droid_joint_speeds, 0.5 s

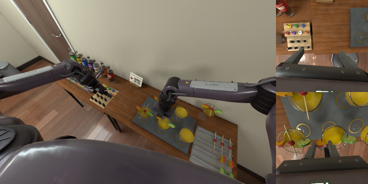R joints 86 22 -114 98 -65 -2 3, 404 -61 190, -8 2 -100, -30 -95 0, 37. L joints 64 77 -81 106 -58 -10 90, 473 343 242, 27 -13 -96, -43 -90 0, 110. Torso joints 940. Base. Camera 127 19 821, 56 13 -81, 23 -97 0

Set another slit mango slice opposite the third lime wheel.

[-0.05, -0.02, -0.03, -0.06, 0.04, -0.03, -0.03, 0.52, 0.00, 0.00, 0.00, 0.00, 0.00, 0.00, 0.00, 0.00, 0.000, 0.000, 0.000, 0.000]
